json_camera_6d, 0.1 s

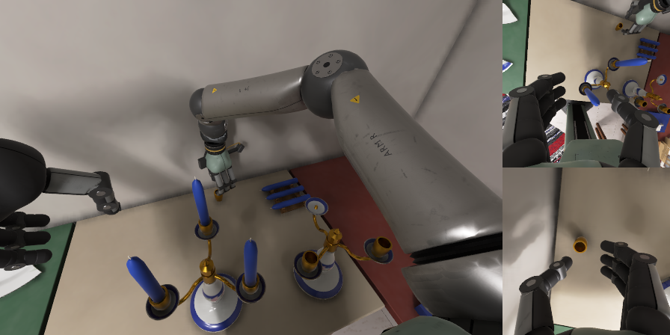R -109 52 733, -3 72 69, 62 56 -55, 43, tips 0 -31 144, 23 30 146, 0 30 146, -23 30 146. L -214 64 260, 1 48 88, 89 -40 21, 64, tips 0 42 145, 23 -40 147, 0 -40 147, -23 -40 147. Base. Camera 621, 0 -75 -66
{"right": {"position": [-0.109, 0.052, 0.733], "rotation": [0.782, -0.411, 0.469, 0.623, 0.557, -0.550], "gripper": 0.043, "thumb": [0.000, -0.031, 0.144], "index": [0.023, 0.030, 0.146], "middle": [0.000, 0.030, 0.146], "ring": [-0.023, 0.030, 0.146]}, "left": {"position": [-0.214, 0.064, 0.260], "rotation": [-0.452, -0.779, 0.434, 0.892, -0.401, 0.208], "gripper": 0.064, "thumb": [0.000, 0.042, 0.145], "index": [0.023, -0.040, 0.147], "middle": [0.000, -0.040, 0.147], "ring": [-0.023, -0.040, 0.147]}, "base": [0.000, 0.000, 0.000]}

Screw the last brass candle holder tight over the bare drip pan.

{"right": {"position": [-0.122, 0.054, 0.747], "rotation": [0.700, -0.473, 0.536, 0.714, 0.475, -0.514], "gripper": 0.044, "thumb": [0.000, -0.030, 0.144], "index": [0.023, 0.031, 0.146], "middle": [0.000, 0.031, 0.147], "ring": [-0.023, 0.030, 0.146]}, "left": {"position": [-0.214, 0.064, 0.259], "rotation": [-0.451, -0.780, 0.434, 0.892, -0.401, 0.207], "gripper": 0.064, "thumb": [0.000, 0.042, 0.145], "index": [0.023, -0.040, 0.147], "middle": [0.000, -0.041, 0.147], "ring": [-0.023, -0.039, 0.147]}, "base": [0.000, 0.000, 0.000]}
